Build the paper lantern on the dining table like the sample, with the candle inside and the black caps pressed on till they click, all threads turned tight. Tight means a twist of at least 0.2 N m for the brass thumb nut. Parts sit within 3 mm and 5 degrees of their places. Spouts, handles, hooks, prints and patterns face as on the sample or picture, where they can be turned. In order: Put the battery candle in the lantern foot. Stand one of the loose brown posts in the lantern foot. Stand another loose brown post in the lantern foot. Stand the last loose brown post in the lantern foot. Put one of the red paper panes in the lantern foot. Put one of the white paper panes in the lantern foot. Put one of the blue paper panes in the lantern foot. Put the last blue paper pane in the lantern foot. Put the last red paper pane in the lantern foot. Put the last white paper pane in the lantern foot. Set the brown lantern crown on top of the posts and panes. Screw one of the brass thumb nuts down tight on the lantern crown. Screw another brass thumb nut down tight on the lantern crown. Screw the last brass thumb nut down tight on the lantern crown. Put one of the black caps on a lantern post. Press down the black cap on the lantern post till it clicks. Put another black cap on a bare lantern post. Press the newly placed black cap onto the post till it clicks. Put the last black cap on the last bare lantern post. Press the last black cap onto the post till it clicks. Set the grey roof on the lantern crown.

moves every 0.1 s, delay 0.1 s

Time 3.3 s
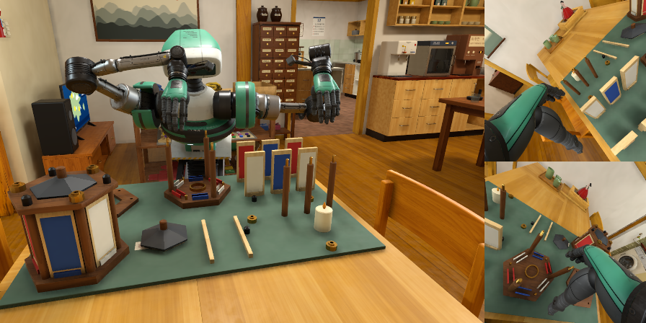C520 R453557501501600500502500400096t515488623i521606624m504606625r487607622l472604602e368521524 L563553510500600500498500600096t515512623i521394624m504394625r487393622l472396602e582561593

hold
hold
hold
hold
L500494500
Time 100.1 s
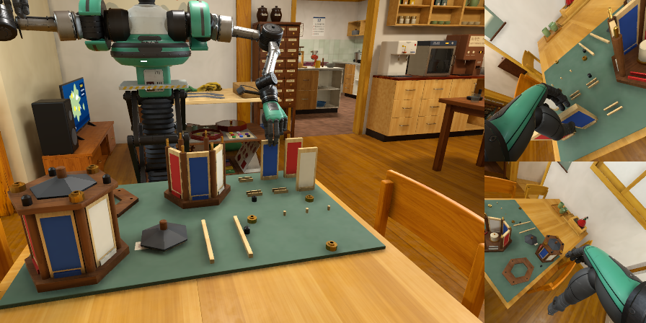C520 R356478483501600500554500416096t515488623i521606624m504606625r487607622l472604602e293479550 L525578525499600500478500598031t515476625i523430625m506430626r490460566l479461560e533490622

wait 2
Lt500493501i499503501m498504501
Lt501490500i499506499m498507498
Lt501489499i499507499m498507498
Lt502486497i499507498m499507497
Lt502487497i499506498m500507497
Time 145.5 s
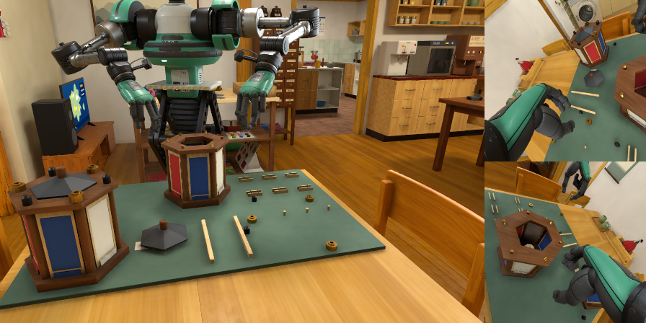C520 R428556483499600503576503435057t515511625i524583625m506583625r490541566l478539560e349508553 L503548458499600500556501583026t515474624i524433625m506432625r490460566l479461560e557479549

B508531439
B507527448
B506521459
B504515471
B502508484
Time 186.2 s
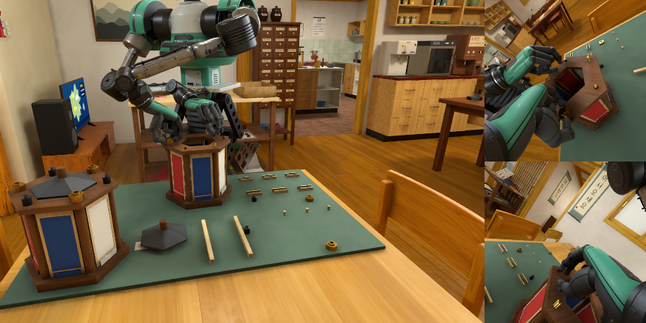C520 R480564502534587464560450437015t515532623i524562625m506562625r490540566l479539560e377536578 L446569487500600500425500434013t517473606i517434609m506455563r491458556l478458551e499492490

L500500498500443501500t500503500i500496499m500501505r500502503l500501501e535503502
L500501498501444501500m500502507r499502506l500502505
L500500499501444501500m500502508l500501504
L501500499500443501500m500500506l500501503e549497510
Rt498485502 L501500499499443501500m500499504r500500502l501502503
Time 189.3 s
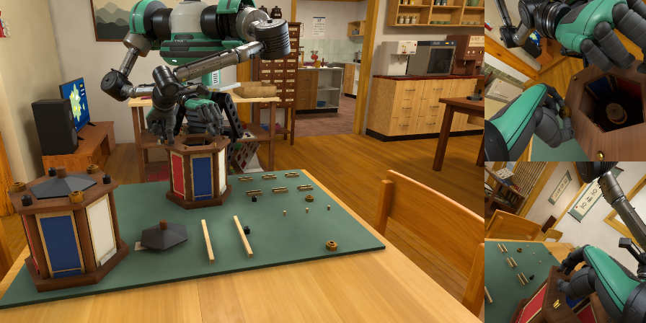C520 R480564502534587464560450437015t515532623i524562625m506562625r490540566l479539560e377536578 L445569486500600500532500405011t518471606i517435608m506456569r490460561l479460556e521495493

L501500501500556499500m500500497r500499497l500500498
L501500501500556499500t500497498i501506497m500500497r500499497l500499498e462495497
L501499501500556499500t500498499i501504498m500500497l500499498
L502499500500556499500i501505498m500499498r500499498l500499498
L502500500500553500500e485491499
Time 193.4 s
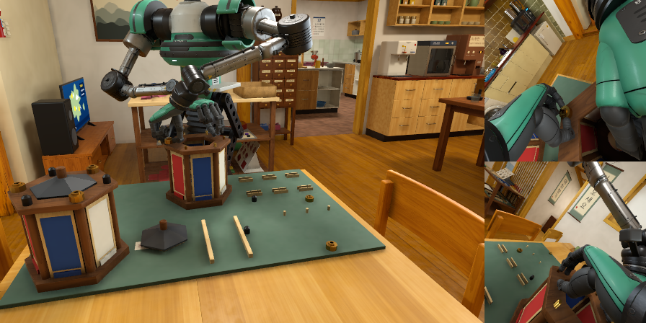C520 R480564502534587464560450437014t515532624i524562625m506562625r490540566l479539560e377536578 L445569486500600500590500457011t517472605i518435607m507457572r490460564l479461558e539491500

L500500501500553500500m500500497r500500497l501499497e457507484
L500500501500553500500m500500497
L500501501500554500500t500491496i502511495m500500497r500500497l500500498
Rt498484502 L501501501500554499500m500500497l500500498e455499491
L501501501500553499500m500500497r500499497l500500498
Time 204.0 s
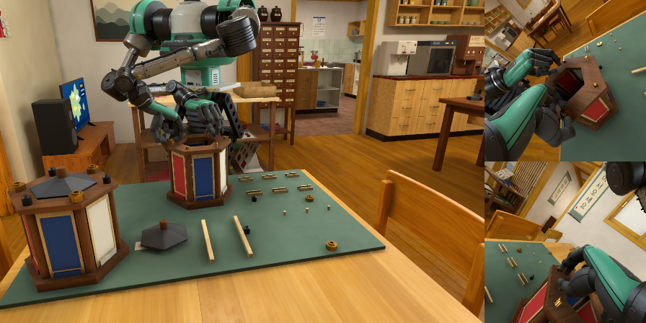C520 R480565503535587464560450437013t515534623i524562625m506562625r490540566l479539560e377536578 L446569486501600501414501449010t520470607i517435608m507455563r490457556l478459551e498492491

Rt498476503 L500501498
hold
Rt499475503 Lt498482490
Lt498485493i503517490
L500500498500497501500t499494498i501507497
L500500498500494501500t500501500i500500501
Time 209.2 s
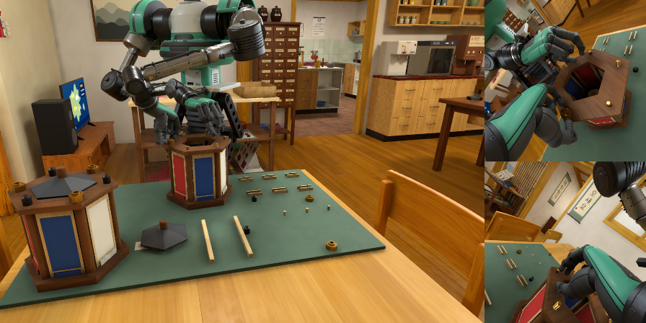C520 R481563502535586464559450437020t515527625i524562625m506562625r490540566l479539560e377536578 L446569486500600500459500409021t519478607i516428608m507456565r490458558l478459552e505495491

Rt500497501 Lm500500506
Rt500497501 Lr500500504l500500503
Rt500498501 Lr500500502l500500502
Lm499500501r500500502l500500502
Rt500498500
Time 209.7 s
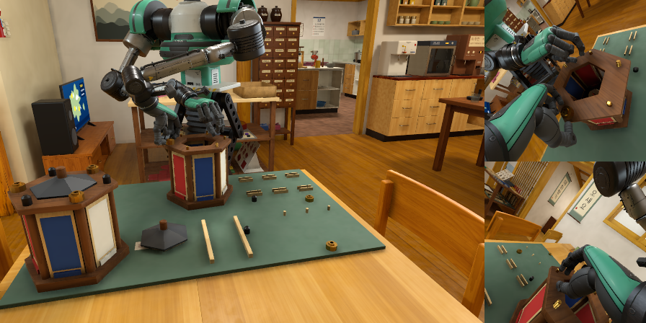C520 R480564502535586464560450437018t515529625i524562625m506562625r490540566l479539560e377536578 L446569486500600500459500409023t517480607i516427607m507456573r490459564l478460558e505495491

Lm500500501
Ll501501501
R500502499 L500498500
R500498499t500497501 L500493500
R500492500 L500487499
R500482500 L500480499
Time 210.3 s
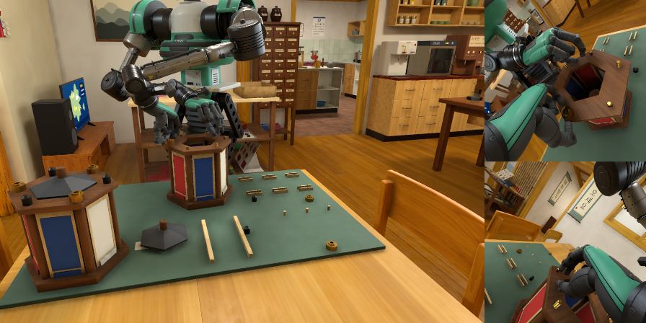C520 R480564502535587464560450437017t515530625i524562625m506562625r490540566l479539560e377536578 L446567486500600500458500409023t517480607i516427607m506456574r490460566l479461560e505495491

R500472501t500502499 L500473500
R500465501t500503499 L500465501e505483497
R500463501t500503499 L500460501
R500467501 L500463501
R500474501 L500470500
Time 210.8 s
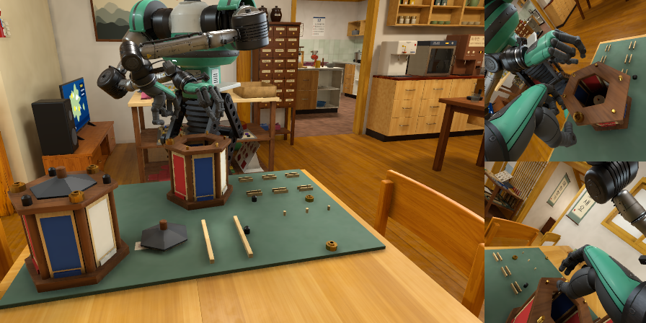C520 R480549502535586464559450437016t515530625i524562625m506562625r490540566l479539560e375532573 L446552485500600500459500409023t517480607i516427607m506456574r490460566l479461560e508488490

R500482500 L500479500
R500488500 L500486500
Re498494495 L500493500
R500498500
hold
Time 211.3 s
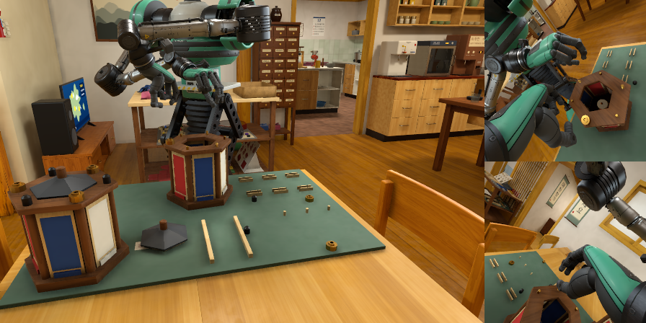C520 R480540502535586464559450437016t515531624i524562625m506562625r490540566l479539560e374529570 L446542485500600500459500409023t517480607i516427607m506456574r490460566l479461560e509484490

hold
R500501500 L500501500
R500506500e505514505 L500506500e501521501
R500514500e510529509 L500515501e501544502
R500522500501500500500e511539511 L501524501501500499500e500554503
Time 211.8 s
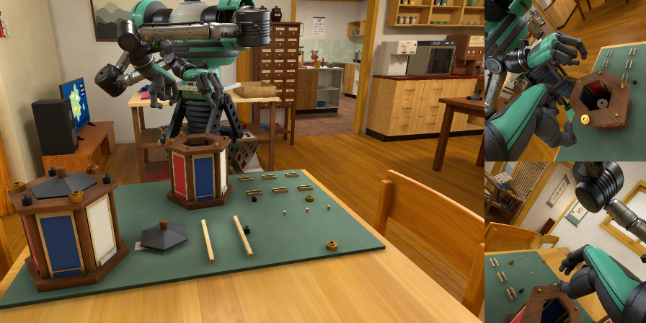C520 R480542502535586464559450437016t515531624i524562625m506562625r490540566l479539560e375530570 L446543486500600500458500409023t517480607i516427607m506456574r490460566l479461560e509487490

R500525500e511539511 L501526499e499544501
R500525500e509536509 L500525499e500532499
R500522500e508533506 L500522500e501525497
R500519500e508532505 L500519500e502523496
R500515501e509531504 L500515500e502521496
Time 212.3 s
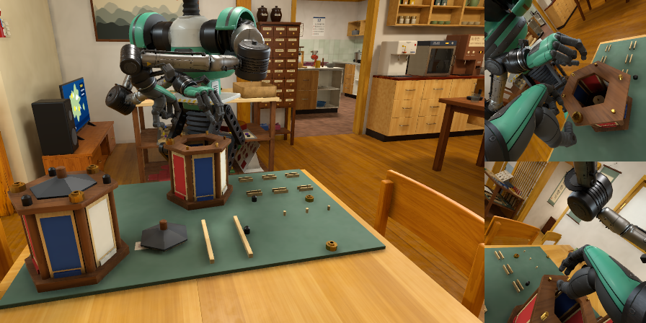C520 R480555502535587464559450437016t515531624i524562625m506562625r490540566l479539560e380550575 L446557485501600501458501409023t517480607i516427607m506456574r490460566l479461560e509509490

R501508500e509523503 Le502514497
R501501500e506511502
R500498500499500500500 L500498501499500501500
hold
R500501501 L500501501500500500500
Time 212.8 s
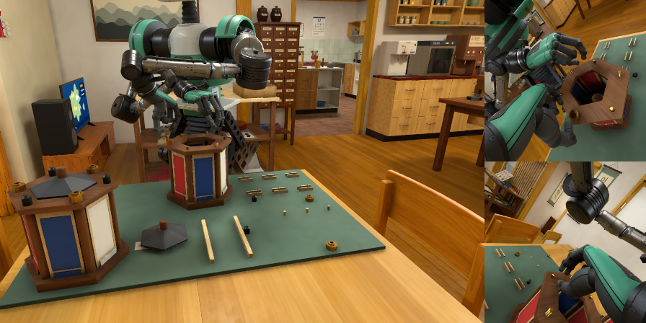C520 R480558502535587464559450437016t515531624i524562625m506562625r490540566l479539560e383559577 L446559485500600500458500409023t517480607i516427607m506456574r490460566l479461560e510515489

hold
B504496500
B512487500
B520479501
B523476501
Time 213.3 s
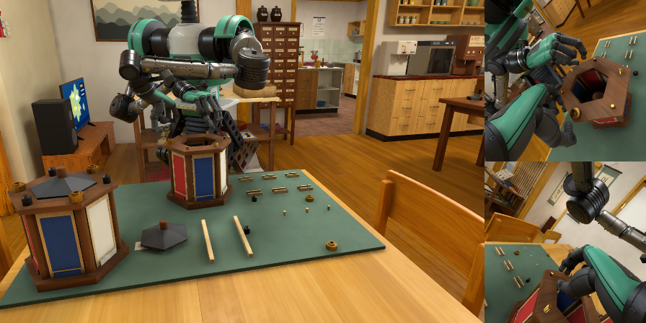C520 R478558501534587464560450437016t515531624i524562625m506562625r490540566l479539560e381559576 L443559485499600500458500409023t517480607i516427607m506456574r490460566l479461560e507515488

B520480500
B510489500
hold
hold
hold
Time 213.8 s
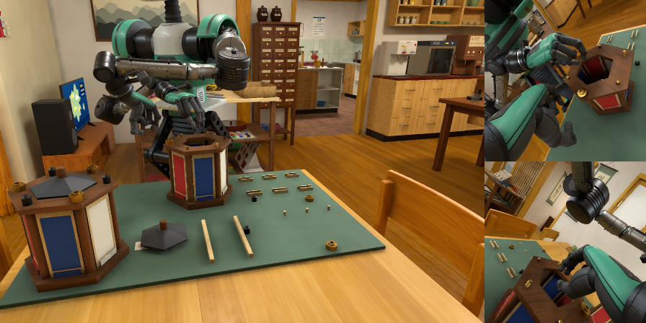C520 R467558498535586464559450437016t515531624i524562625m506562625r490540566l479539560e370559573 L432560481500600500459501409023t517480607i516427607m506456574r490460566l479461560e496515485

hold
hold
hold
hold
hold
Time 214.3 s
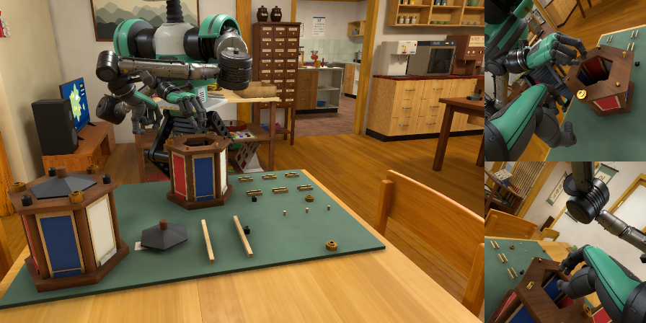C520 R467558498535587464559450437016t515531624i524562625m506562625r490540566l479539560e370559573 L432560481500600500459500409023t517480607i516427607m506456574r490460566l479461560e497515485

hold
hold
R499496500 L499495500
R500492500 L500488500e501491498
R500490500 L500480500e500482496
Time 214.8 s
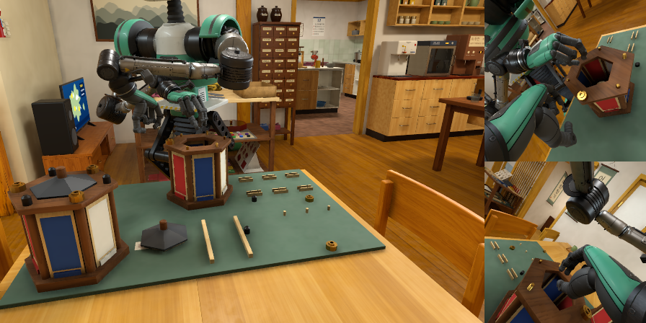C520 R467557498535587464559450437016t515531624i524562625m506562625r490540566l479539560e370559573 L433558482500600500459500409023t517480607i516427607m506456574r490460566l479461560e497515485

R501491501 L500475501e501479496
L500475501e501480497
L500478500e501483498
L500484500e499486498
L500489500e500491499
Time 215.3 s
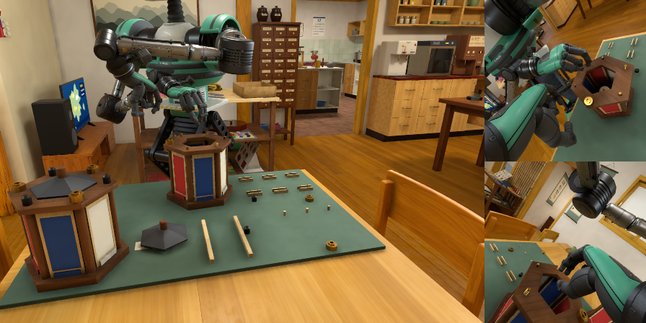C520 R468554498535587464559450437016t515531624i524562625m506562625r490540566l479539560e371558571 L433546482500600500459500409023t517480607i516427607m506456574r490460566l479461560e497505483

hold
R500499500 L500498500
hold
hold
B499501505
B496506518
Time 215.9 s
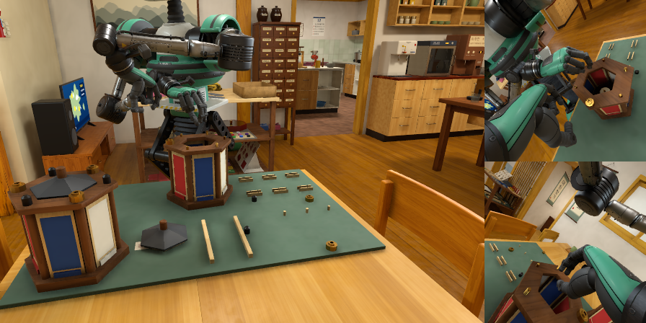C520 R468554498535587464559450437016t515531624i524562625m506562625r490540566l479539560e371558571 L433545482500600500459500409023t517480607i516427607m506456574r490460566l479461560e497502483

B493512536
B489517551
B487520559
B487520559
B489517552
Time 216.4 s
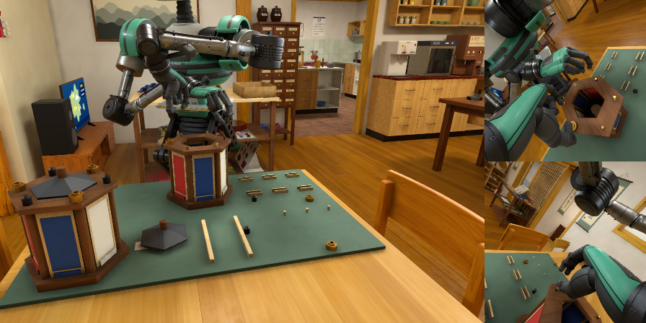C520 R491554505540587470569450447016t515531624i524562625m506562625r490540566l479539560e381558562 L460545482500600500474500403023t517480607i516427607m506456574r490460566l479461560e519503493

B492512537
B496505518
hold
hold
hold
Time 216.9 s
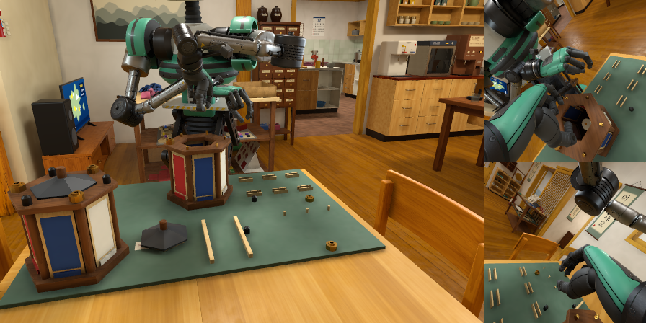C520 R503554510543587474573450454016t515531624i524562625m506562625r490540566l479539560e391558557 L473545485500600500483500402023t517480607i516427607m506456574r490460566l479461560e536503503

hold
hold
hold
hold
hold
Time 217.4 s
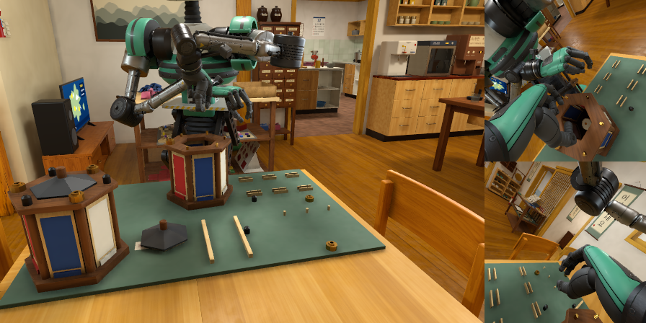C520 R503554510543587474573450454016t515531624i524562625m506562625r490540566l479539560e391558557 L474545485500600500483500402023t517480607i516427607m506456574r490460566l479461560e535503503

R500501500 L500501500
R500507500e503511503 L500508500e500507499
R500517500e505523505 L500517500e501517497
R500525500501500500500e505531505 L500525500501500500500e501526496
R500526499e505531505 L500527499e502528496
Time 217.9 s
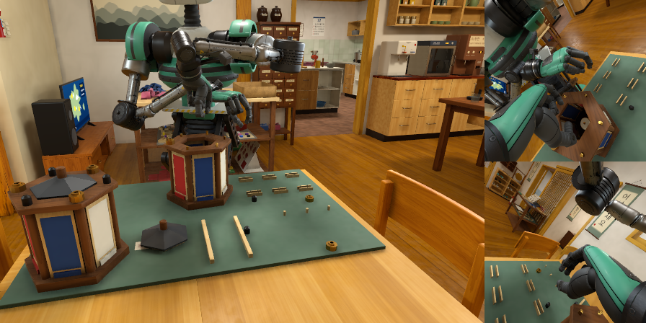C520 R503560510543587474573450454016t515531624i524562625m506562625r490540566l479539560e391563558 L473550486500600501483501402023t517480607i516427607m506456574r490460566l479461560e535506502

R500525499e504530505 L500526499e502527496
R500521500e504528503 L500521500e502525495
R500517501e505527501 L500516501e502523495
R500511501499500500500e507525499 L500510501499500500500e502519495
Re505514500
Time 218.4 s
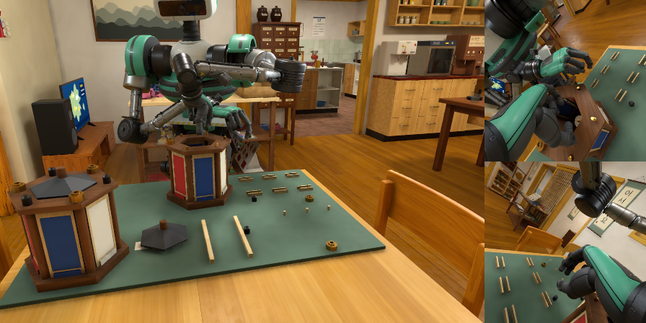C520 R503572510543587474573450453016t515531624i524562625m506562625r490540566l479539560e394578560 L473562485500600501483501402023t517480607i516427607m506456574r490460566l479461560e537520500

L500499500
hold
hold
hold
R500495499
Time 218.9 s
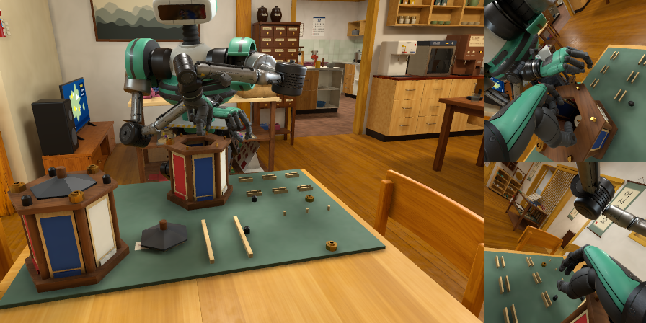C520 R503572510543586474573450454016t515531624i524562625m506562625r490540566l479539560e395582560 L473562485500600500483500402023t517480607i516427607m506456574r490460566l479461560e537522499

R500489500 L500500500
R500481501
R500476501
R500475501
R500478500
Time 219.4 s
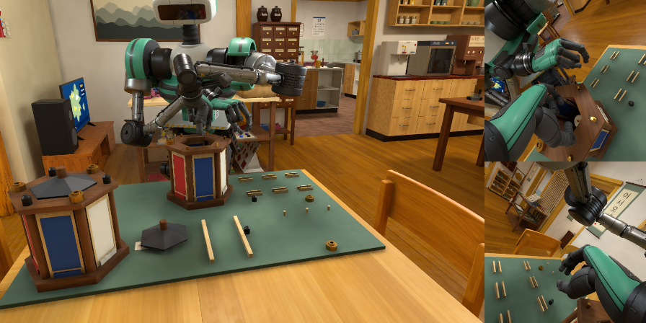C520 R503563510543586474573450454016t515531624i524562625m506562625r490540566l479539560e398581557 L473562485500600500483500402023t517480607i516427607m506456574r490460566l479461560e537522499

R500484500
R500489501e500494489
R500494501
hold
hold
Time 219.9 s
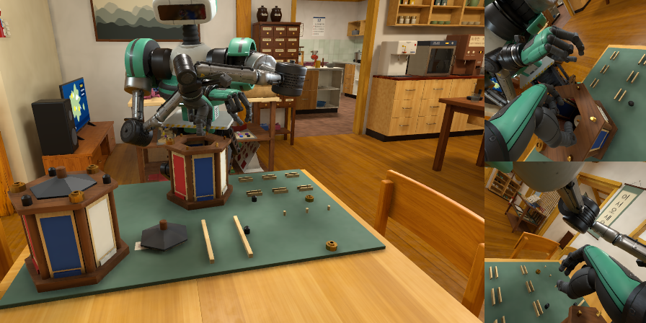C520 R503557510543586474573450454016t515531624i524562625m506562625r490540566l479539560e400578552 L473562485500600500483500402023t517480607i516427607m506456574r490460566l479461560e537522499

hold
B502496500
B507485501
B512473501
B515467501
B513471501
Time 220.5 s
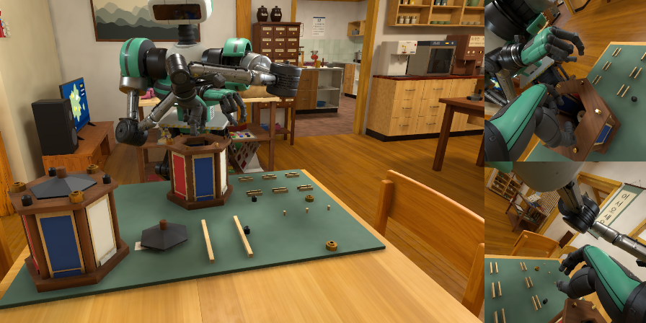C520 R496557509542587474573450454016t515531624i524562625m506562625r490540566l479539560e394578550 L466562484500600500483500401023t517480607i516427607m506456574r490460566l479461560e531522498

R499500500 B507485501
hold
hold
hold
hold
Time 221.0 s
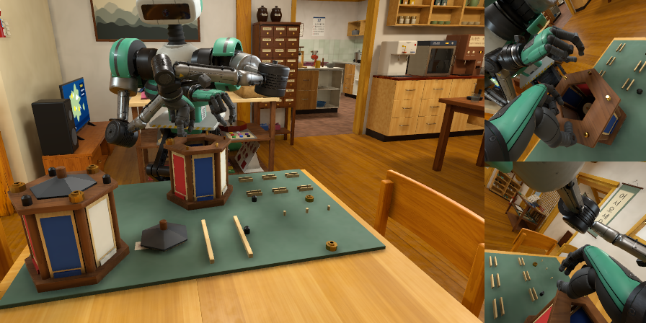C520 R490557508543587474573450454016t515531624i524562625m506562625r490540566l479539560e386578548 L461562483500600500483500401023t517480607i516427607m506456574r490460566l479461560e523522496

hold
hold
hold
hold
hold
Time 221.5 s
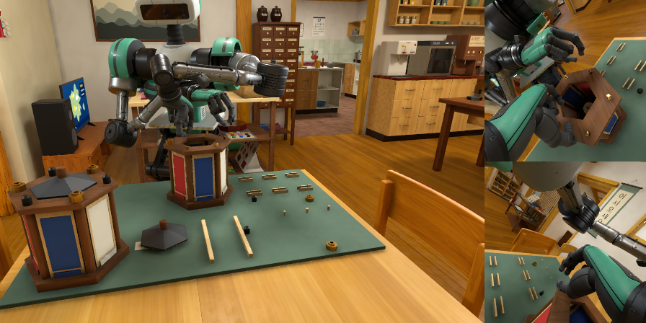C520 R489557507543586474573450454016t515531624i524562625m506562625r490540566l479539560e386578548 L460562482500600500483500401023t517480607i516427607m506456574r490460566l479461560e523522496

hold
R495493502501501500500 L499495500500497500500t499501499i500499500
R490485504502502501500e496493489 L501489499500494500500e504491501
R481474506503504501500e492487480 L506483497500490500500
R471468507504505502500e492485479 L511481494500486500500
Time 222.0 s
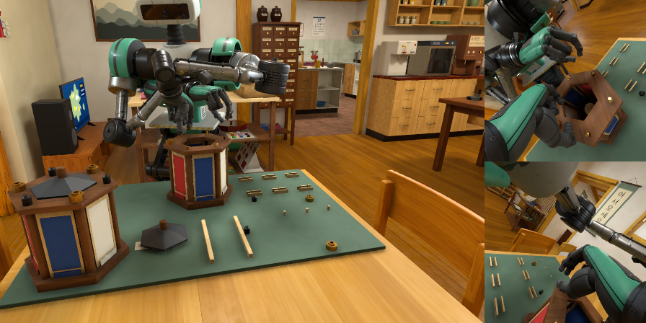C520 R486553508542587475572451451016t515531624i524562625m506562625r490540566l479539560e385577547 L460559482500600500489500401024t516480606i516426607m506456574r490460566l479461560e524521497

R461469504506507503500e482480476 L516486489500484500500
R454473500506508503500e467471472 L521492485500482500500
R449479495507509503500e454466474 L523500484500481500500
R447485491507509504500e449466483 L523505484500481500500
R446488489507509504500e455475495 L522508485500481500500
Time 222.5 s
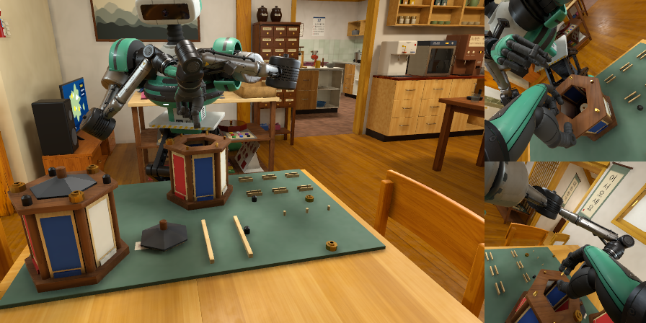C520 R463539508535591479566460437016t515531624i524562625m506562625r490540566l479539560e372565534 L470555475500600500521500402024t516480606i516426607m506456574r490460566l479461560e533518501

R445490489507510504500 L521509486500481500500
R445492489507511504500 L520511488500482500500
R445492488507511504500 L519510487500482500500
R446492488507511504500 L518510487499482500500
R445492488507511505500 L518510488499481500500
